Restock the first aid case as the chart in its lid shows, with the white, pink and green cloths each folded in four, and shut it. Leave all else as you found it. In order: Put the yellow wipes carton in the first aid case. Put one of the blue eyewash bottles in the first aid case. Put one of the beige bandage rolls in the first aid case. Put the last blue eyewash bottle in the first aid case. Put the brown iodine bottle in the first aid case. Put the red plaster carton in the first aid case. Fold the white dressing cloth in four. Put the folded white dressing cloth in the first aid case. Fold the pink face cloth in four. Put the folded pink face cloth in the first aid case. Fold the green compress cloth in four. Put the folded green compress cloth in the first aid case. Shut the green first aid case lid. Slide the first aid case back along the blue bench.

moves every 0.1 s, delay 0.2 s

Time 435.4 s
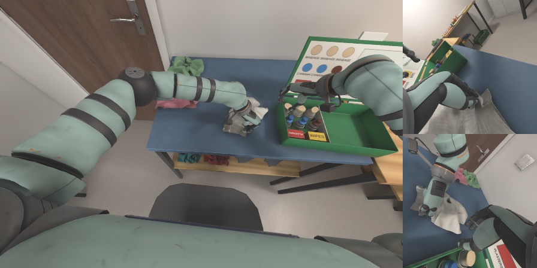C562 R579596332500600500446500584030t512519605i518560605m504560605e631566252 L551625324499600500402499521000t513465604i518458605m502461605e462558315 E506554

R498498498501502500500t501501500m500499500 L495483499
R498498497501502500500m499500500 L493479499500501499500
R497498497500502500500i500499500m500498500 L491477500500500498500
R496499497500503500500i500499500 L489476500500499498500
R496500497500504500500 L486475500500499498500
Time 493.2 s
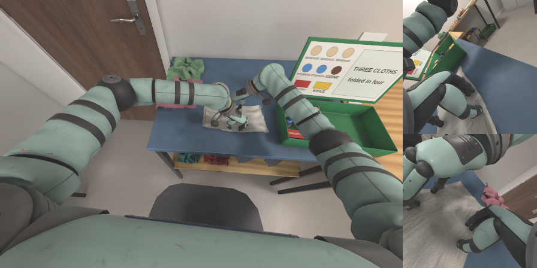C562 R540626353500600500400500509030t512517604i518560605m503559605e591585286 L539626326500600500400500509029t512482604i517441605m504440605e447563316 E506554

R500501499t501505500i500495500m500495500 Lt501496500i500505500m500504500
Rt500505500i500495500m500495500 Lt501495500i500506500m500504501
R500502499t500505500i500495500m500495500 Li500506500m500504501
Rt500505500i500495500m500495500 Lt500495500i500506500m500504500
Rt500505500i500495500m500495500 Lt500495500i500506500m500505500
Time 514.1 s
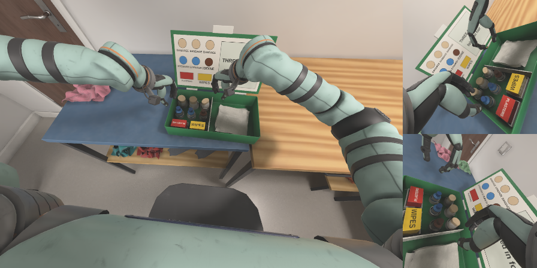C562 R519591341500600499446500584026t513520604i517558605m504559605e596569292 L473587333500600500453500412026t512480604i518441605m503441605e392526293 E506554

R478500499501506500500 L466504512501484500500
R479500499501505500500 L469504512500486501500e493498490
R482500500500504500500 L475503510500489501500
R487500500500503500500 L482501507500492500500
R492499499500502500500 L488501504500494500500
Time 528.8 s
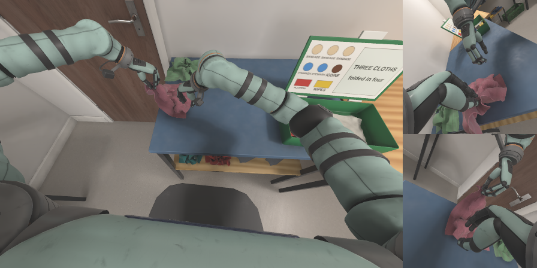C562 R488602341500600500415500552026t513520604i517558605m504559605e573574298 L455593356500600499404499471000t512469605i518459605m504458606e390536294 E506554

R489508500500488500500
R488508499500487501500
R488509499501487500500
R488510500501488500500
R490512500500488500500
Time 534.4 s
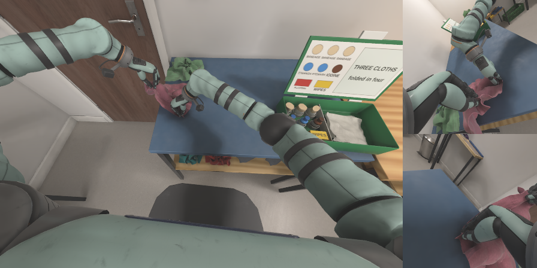C563 R479623344501600500400501505000t511534605i518539604m503542606e555579296 L456593356500600499404500471000t512469605i518459605m504458606e390536293 E506554

R517476500500503501500 L504491499
R517476501500504500500 L505491499
R517475502500504500500 L506490500500499500500
R518476502500504500500 L506489500
R518476502500505500500 L506489500500499500500
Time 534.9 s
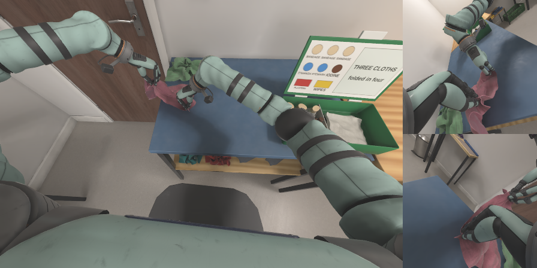C562 R487611344500600500401500511000t511534605i518538604m503542606e565576298 L457589356500600500404500471000t512469605i518459605m504458606e391535294 E506554

R518476503500505500500 L507488500
R518477504500504500500 L507488500500499500500
R519477504500504500500 L507488500
R519478504500505500500 L508488500501499500500
R516481504500504500500 L508489500
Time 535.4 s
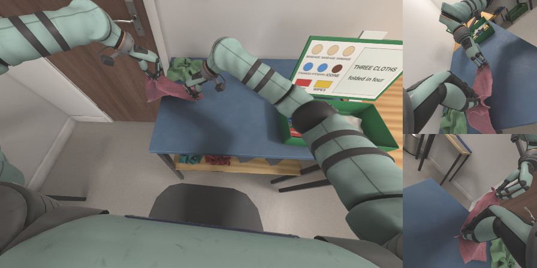C562 R497599347500600501402500520000t511534605i518538604m503542606e574571299 L460583357500600500405500469000t512469605i518459605m504458606e392533295 E506554

R513484503499503500500 L506490500500499500500
R510488503499503500500 L504492500
R507491502500502500500 L503495500
L502497499
R502498499
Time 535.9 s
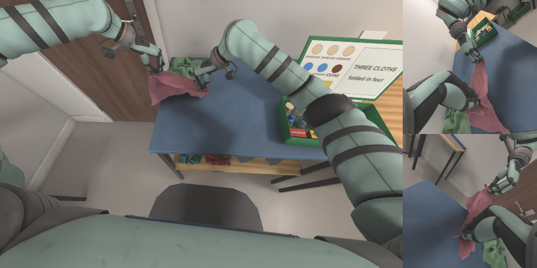C562 R504591349500600500404500526000t511534605i518538604m503542606e580566300 L463579357500600500405500468000t512469605i518459605m504458606e394531296 E506554

L501498499
hold
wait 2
R504492499500501500500 L503494499500499500500
R508485500500503501500 L506489499
R512480501501504501500 L509485499501499499500
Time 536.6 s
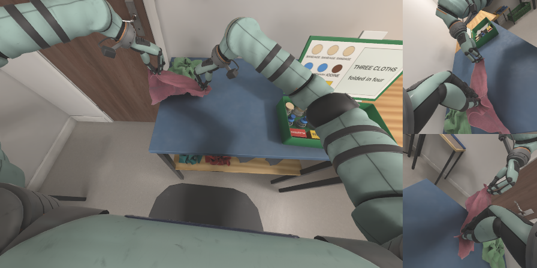C563 R504590349500600500404500527000t511534605i518538604m503542606e581565300 L464578358500600500405500468000t512469605i518459605m504458606e394530296 E506554

R516476501501504501500 L512482500501498499500e507492505
R518472502500505501500 L514480501500497499500e510491507
R519471504500506501500 L516479503500497499500e511493508
R520472505501506502500 L516480504501498499500e511491508
R520475506501506502500 L517483503501498499500
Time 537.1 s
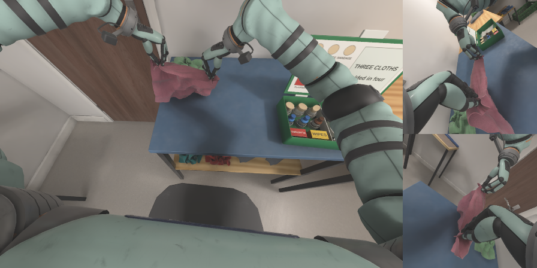C563 R512577351498600501406498535000t511534605i518538604m503542606e586559299 L469569358502600501407502464000t512469605i518459605m504458606e396527298 E506554

R521477507500506501500 L518484504501497498500
R522480507500506501500 L518485505
R522482507501506501500 L519487505501498499500
R523484508501506502500 L519488506501496498500
R524486509501506502500m502489493 L520489507502496498500
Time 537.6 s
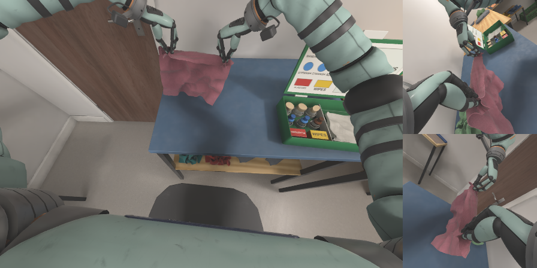C563 R523565355496600502411495545000t511535605i518538604m503542606e593552298 L479561361504600502408505461000t512469605i518459605m504458606e403523302 E506554

R524487509502506502500 L521490508502496498500
R525487511502507502500 L521490510502496498500
R526487512502507501500m503489494 L522491511501496498500
R526488513502506501500 L523492512501496498500
R526489514502506502500 L523492513502496498500
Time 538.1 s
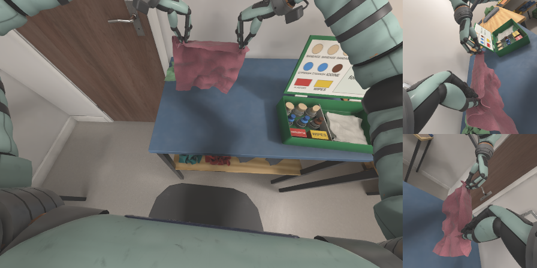C563 R536558361492600505417490555000t511535605i518538604m501542606e598549295 L491556367508600504412509454000t512468605i518458605m504457607e411521306 E506554

R527490515501507502500 L524493514502496498500
R527490516501507501500 L525493516502496498500
R528492517502506501500 L526494516502496498500
R528493517502506502500 L526496516502496498500e533501509
R524495515502506502500 L523497515502496498500e531501507
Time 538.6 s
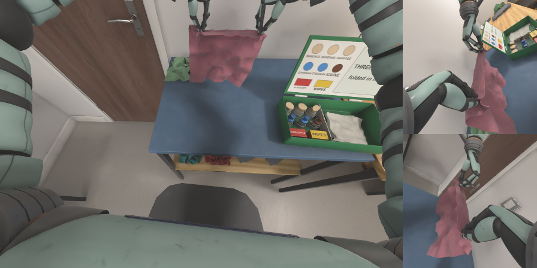C563 R550553370490599509424486564000t511536605i518539604m503544607e601546294 L505553375511599507415513448000t512468605i518458605m504457607e424520311 E506554

R520497512502505501500 L519497512502497498500
R514498509501504500500 L513498509502498499500
R509498506 L508499506501498499500
R504498502 L503499503
R500498499501501500500
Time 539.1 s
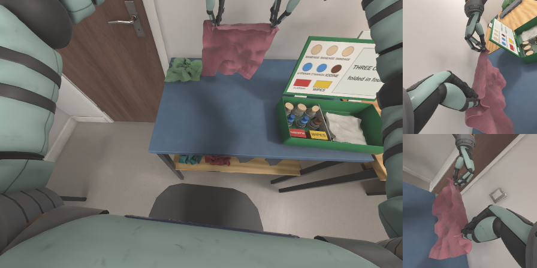C562 R561553378488599512430483570000t511536605i518539604m503544607e600544294 L516552383514599509419517444000t511468605i518458605m504457607e438521315 E506554

hold
hold
R500498498
hold
hold
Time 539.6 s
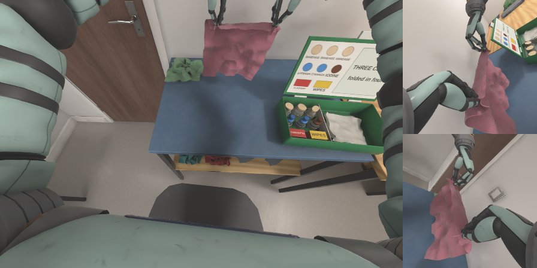C562 R562553379488598513431482570000t511536605i518539604m503544607e601544294 L517552383514599509419517444000t511468605i518458605m504457607e440521315 E506554

hold
hold
hold
hold
hold
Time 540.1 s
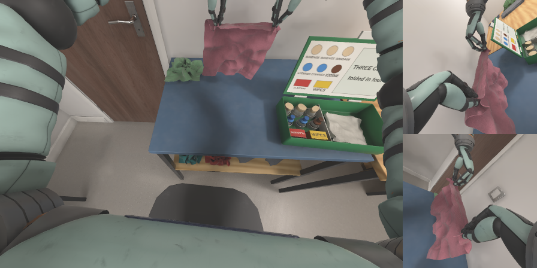C562 R562553379488598513431482570000t511536605i518539604m503544607e601544294 L517552383514599509419517444000t511468605i518458605m504457607e440521315 E506554

hold
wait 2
R499499499 L498499498
R499504499 L498504498
R499509498500500499500 L498510498
R499515497499500499500 L498516498500500501500
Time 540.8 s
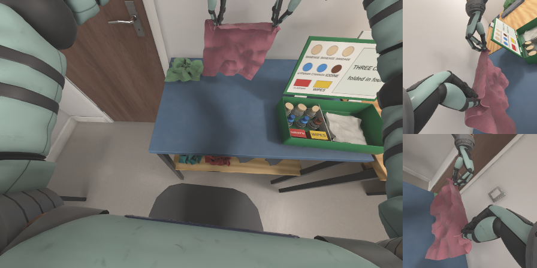C562 R562553379488598513431482570000t511536605i518539604m503544607e600544294 L516553383514599509419517444000t511468605i518458605m504457607e440521315 E506554

R499520497 L497520497
R499522495499500499500 L497523494500500501500
R499522492499500498500 L498523491500501502500
R498521486498499498500 L498522486499501503500
R498519481498498498500 L497519481498501503500e493500499
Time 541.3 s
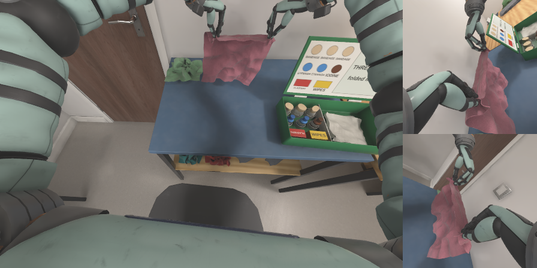C562 R562562378489599511431484570000t511536605i518539604m503544607e602550293 L516562382513599509419516444000t511468605i518458605m504457607e437525316 E506554

R498516477498498498500 L496516477498502502500
R498514476 L497514476499502502500
R497512475498499499500 L497513475499502502500
R497512474498498498500 L496512474499502502500
R497512475498497498500 L496513474498502502500
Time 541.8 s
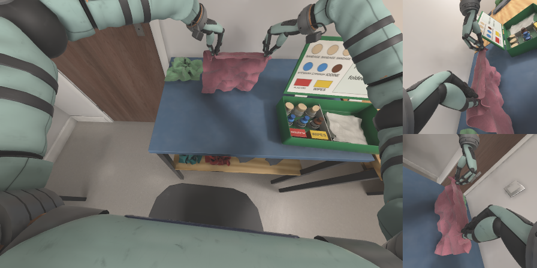C563 R561573368492599508428488569000t511536605i518539604m503544607e609557287 L515573373510599507417512446000t511468605i518458605m504457607e432525315 E506554

R498512475 L496513475498502502500
R498513476499498499500 L497514475499502502500
R497514476498498498500m501487492 L497514476499502502500
R498514476498498498500 L497515476499502502500e497499499
R498515476498498498500 L497515476499502502500e498498499
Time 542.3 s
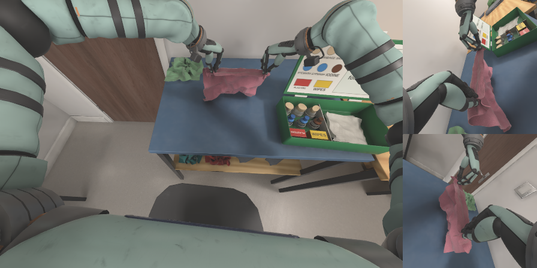C563 R560580355494600506426492566000t511536605i518539604m503544607e616561279 L514580360507600505415508449000t511468605i518458605m504457607e426524313 E506554

R498515477498498498500 L497515477498502502500
R498515477499498499500i497481489 L496516477498502502500
R497516477499498499500 L496517477499502502500
R497516478498498499500 L497516477500503502500
R498516478498497499500 L497517477499503502500
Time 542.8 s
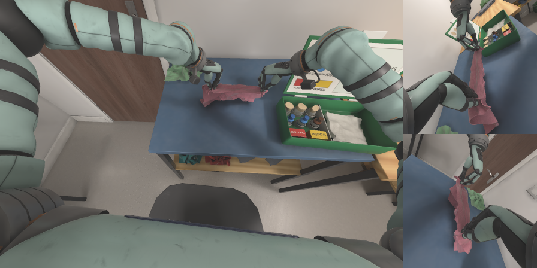C562 R559589343497600503423496564000t511536605i518539604m503545607e621565272 L513589348504600502413505452000t511468605i518458605m504457607e424523313 E506554

R498516478499497499500 L497517477499503501500
R498517478499497499500e503512487 L497517477499503501500
R498517478499498499500 L497518478499502502500
R498517479499498499500 L497518478499502502500
R498518479499497499500 L497518479500503501500
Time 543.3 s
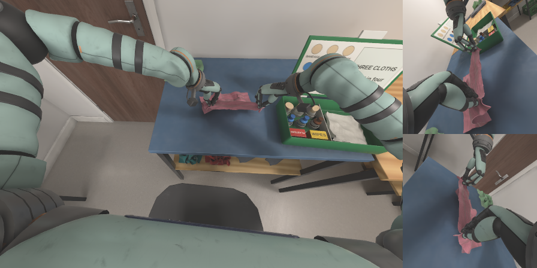C562 R557599332499600501420498560000t511536605i518539604m503545607e624569264 L512599336502600501410502456000t511468605i518458605m504457607e423527313 E506554

R498519479500497499500 L497519479500503500500
R498519480500498499500t506530484 L497519479500503500500
R498518480500498499500 L497519480
R498519480500498500500 L497520480500502501500
R498520480499497500500 L497520480500503500500
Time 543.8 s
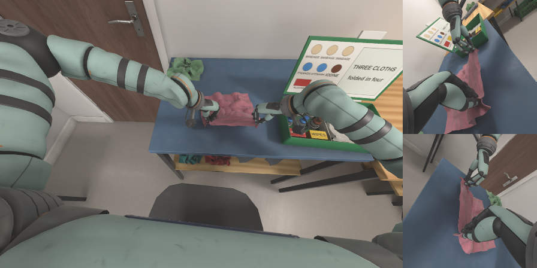C562 R556610321500600500417500556000t511536605i518539604m503545607e626574257 L511610325501600501408501460000t511468605i518458605m504457607e421536314 E506554

R498519481499497500500 L497519480500503500500
R498516484500498500500 L497517483500503500500
R498513487500498500500 L497514486
R499509490 L498510489500502500500
R499506493500499500500 L499506493
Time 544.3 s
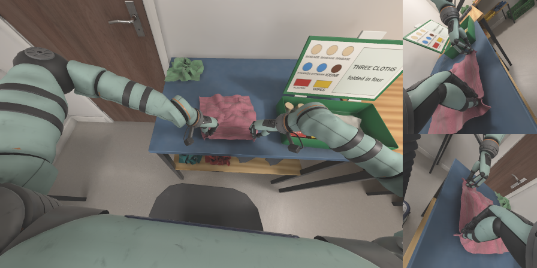C562 R555620311500600500415500552000t510536604i518539604m503545607e627579249 L510620316500600501406501465000t511468605i518458605m504457607e420547314 E506554

R500503495 L499503496
hold
hold
hold
Rt506526486i497485491m501488493 L498499498t505473487i498517491m500510494
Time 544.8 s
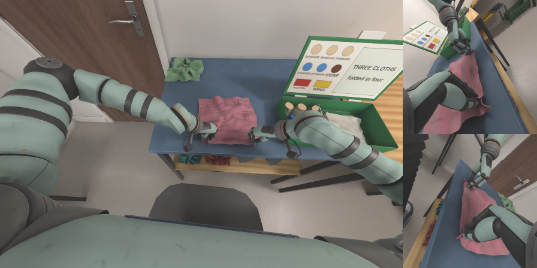C562 R555624308500600500414500551000t510536604i518539604m503545607e627581246 L509624313501600501406501466000t511468605i518458605m504457607e420551314 E506554

R501499499t504510495i500500499m500498497 L497499498t503488494i499504497m499500497
R503498498t502491500i500513501m500510499 L496499499t502506499i500489500m499488500
R503498498t502483500i500518501m499510498 L495499499t501513500i500484501m499486499
R503498498t504480500i499520500m500511498e500502498 L496498498t501515501i500483500m500486499
R502496498t502487500i499513500m500507499 L496497498t500511501i500490500m500492499e500493501
R501495498t500495500i499505500 L497495498t500504500i500497499m500497499e500492501
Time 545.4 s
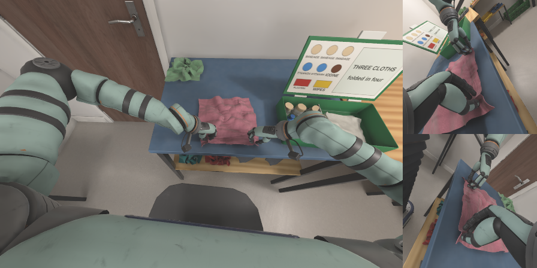C562 R557624308500600500414500551013t512527604i518552605m504554605e627580245 L508624313500600501406501466015t513474604i518447606m503446606e419550313 E506554

R501493498t500500501i500500501m500500501 L497492498m500501500e499492500
R501490498i500498500 L498490499t500499500i500501500e499492500
R501487499t500501500 L498487499e499490500
R500483499 L499483499e499487500
R499481499 L499481499e500484500
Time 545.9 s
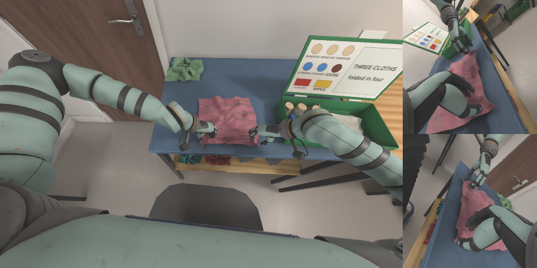C562 R558620307500600500414500551027t513519605i518559605m504559606e628579244 L507620312500600501406501466027t513480604i518441605m504441605e418546313 E506554

R499487499 L499487499e500491499
hold
hold
hold
hold
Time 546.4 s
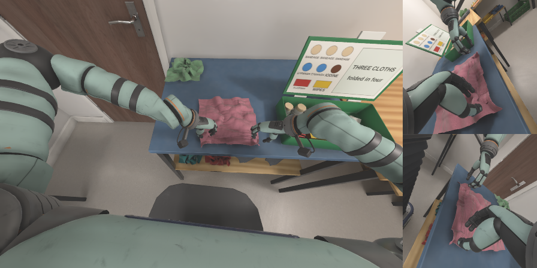C562 R558615308500600500414500551026t513520604i518558605m504558606e630575246 L507615312500600501406501466026t513480605i518441605m504442605e417542313 E506554

hold
R499498499 L499499499
R498498499 L498499499
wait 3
R500497503500502500500 L499497502500497500500
R500496507500506500500 L498496505500493500500
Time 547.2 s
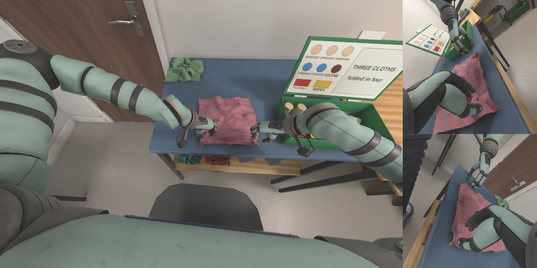C562 R557615308500600500414500551026t513520604i518558605m504558606e630575246 L506615312500600501406501466026t513480605i518441605m504442605e417542313 E506554

R500495510500509500500 L497495507500489500500
R500495512500511500500 L497495509500486500500
R500495513501513499500 L497495511500485500500
R500495514501515499500 L497495511500484500500
R500495515500515500500 L497495511500483500500
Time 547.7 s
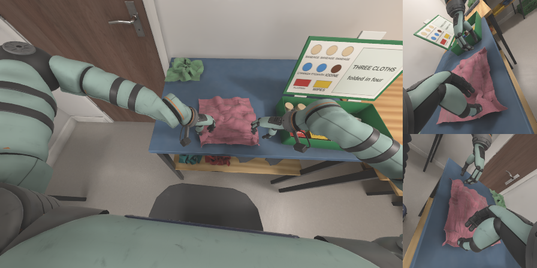C562 R558614312500600499421500561026t513520604i518558605m504558606e629575248 L505614316500600500412500452026t513480605i518441605m504442605e416543313 E506554

R500496515500515500500 L497497511500483500500
R501497514501515500500 L498497511500483500500
R500498514501514500500 L498497511500483500500e509498504
R500498514500514500500 L498498511500483500500e510499504
R501499514500514500500 L498499511500483500500
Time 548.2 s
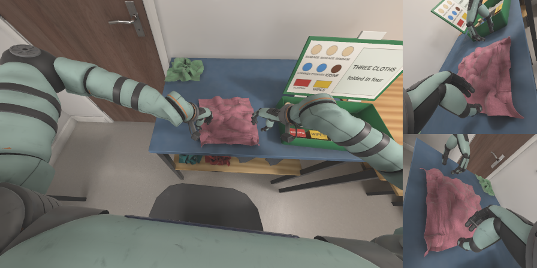C562 R558612321500600500441500581026t513520604i518558605m504558606e626577253 L504612322500600500432500427026t513480605i518441605m504442605e418544313 E506554

R501499514501514500500 L498500511500483500500
R500501513501514499500 L498501511500483501500
R500502513500514499500 L498502510500483501500
R500503514500514500500 L498503510501483500500
R500503513500514500500 L498504510501483500500
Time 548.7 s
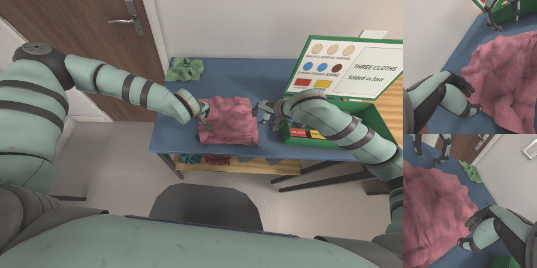C562 R559612329500600500465500594026t513520604i518558605m504558606e622580259 L503612329500600499459499409026t513480605i518441605m504442605e423544315 E506554

R500505511500514500500 L498506509500483500500
R500507509501514500500 L499507507500483500500
R500508507501513499500 L499508506500484500500
R500513504500508499500 L500513504500491500500
R499518502 L500518501
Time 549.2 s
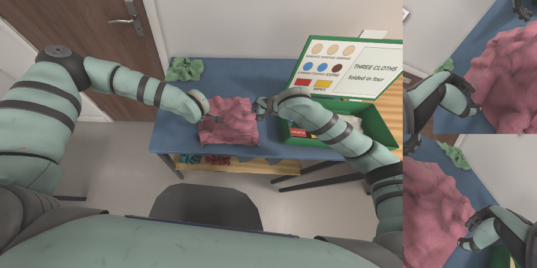C563 R560616336500600499492501600026t513520604i518558605m504558606e617584264 L503616334500600499491499400026t513480605i518441605m504442605e430547316 E506554

R499517501 L499517500e504511499
R499512500 L499513500501500500500
R500506499 L499506500
L500501499
hold
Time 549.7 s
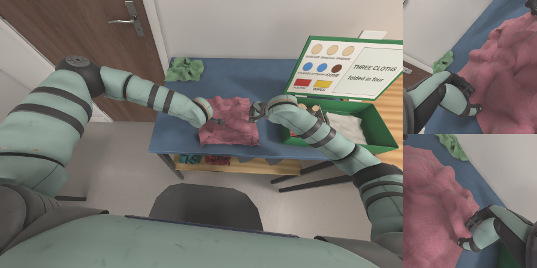C562 R560625338501600499499501600026t513520604i518558605m504558606e614588263 L503625336500600499500499400026t513480605i518441605m504442605e433552316 E506554

R499498499
hold
R499500499 L499499499
R499501499 L499500499
R500501499 L499501499
R500502499m500501500
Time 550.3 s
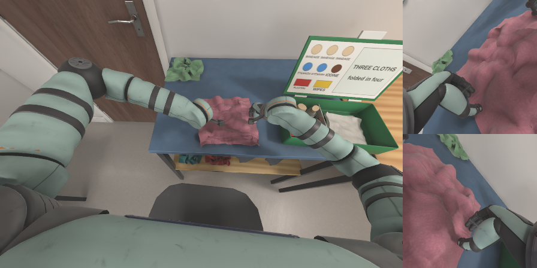C562 R560626338501600499499501600026t513520604i518558605m504558605e613589263 L503626336500600499499499400026t513480605i518441605m504442605e433553317 E506554

Lm500499500
L500501499
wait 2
Rt500502500i500499500m500498500 Lt500498500i500503500m500502501
R500501499t500504500i500496500m500496500 Lt500495500i500505500m500504500
L499502499m500504500
Rt500504500m500496500 Lt500495500i500505500m500505500
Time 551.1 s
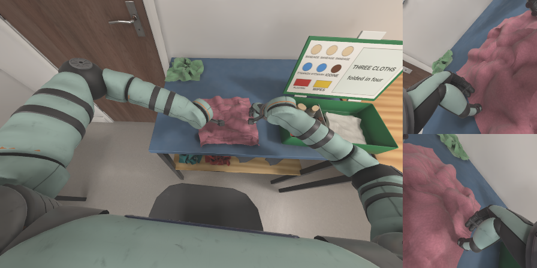C562 R560626338501600500498500600026t513520604i517558605m504558605e614589263 L503626337500600500499500400025t513480604i518441605m504442605e434553317 E506554

Rt500504500i500496500m500496500 L499501499t500496500i500505500m500504500
Rm500496500 Lt500496500i500505500m500504500
Rt500504500i500496500m500495500 Lt500495500i500505500m500505500
Rt500504500i500496500m500495500 Lt500495500i500505500
Rt500505500i500495500m500495500 Lt500495500i500506500m500504500
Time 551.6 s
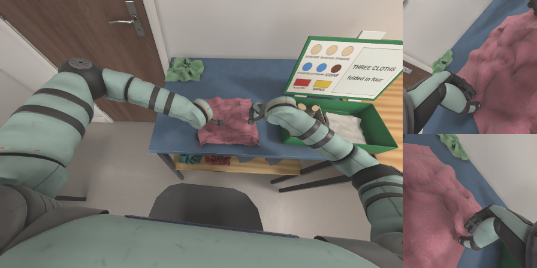C562 R560626338501600500498500600016t513524604i517553605m504552605e614589263 L503626337500600500499500400013t513474605i518448605m504448605e434553317 E506554

Rt500505500i500495500m500495500 Lt500495500i500506500m500505500
Rt500506500i500494500m500495500 Lt500495500i500507499
Rt500506500i500494500m500495500 Lt500495500i500507499m500505500
R499501499t500506500i500494500m500495500 Lt500494500i500507498m500505500
Rt500507500i500493499m500495500 Lt500499499i500502499m500505500
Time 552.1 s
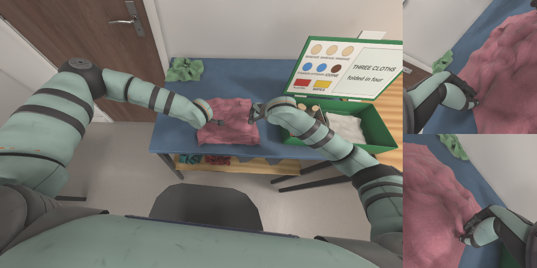C562 R560626338501600500498500600007t513528605i517549606m504545605e614589263 L503626337500600500499500400001t513468605i518455606m504455605e434553317 E506554

Rt500508499i500493498m500495499 Lm500506500
Rt500509497m500497498 L500501500t501485494i498510496m500504497
Rt502521492i499488495m500492496 L500501499t503473489i498517493m501506495
Rt503530485i498482491m501489494 Lt504465483i497522489m501509493
Rt504532483i497481490m502488493 L499501499m501510494
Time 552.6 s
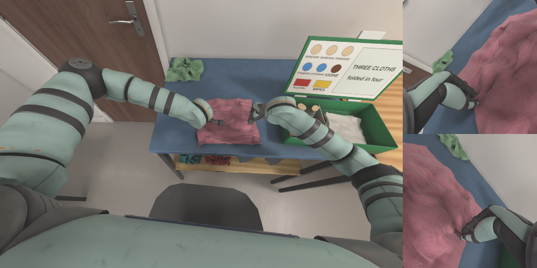C562 R560626338501600500498500600000t513531606i518541605m503542606e613589264 L503626337500600499499499400000t512469605i518456606m503460606e434553317 E506554

hold
Lm501509495
R501502499
L500502499
hold
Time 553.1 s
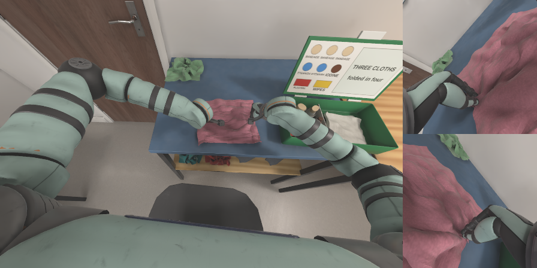C562 R560626338501600500498500600000t511536604i518537604m502541605e613589264 L503625337500600499499499400000t513467605i519456606m503461604e434553317 E506554

hold
hold
R500498499 L499499499
R500493498 L499494499
R500487498499501501500 L500488500499501500500
R499483497t506528485 L500484499
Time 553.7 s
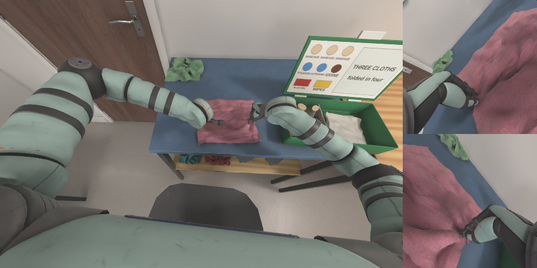C562 R560625338501600499498501600000t511537604i517537604m502541605e614589263 L503625336500600499499499400000t513467605i519456606m504460605e433553317 E506554

R499482497 L499484498
R499484497 L499485498500500501500
R499489498 L499489499499501501500
R499492499 L500493500
R500495499499500500500m503488494 L500495500
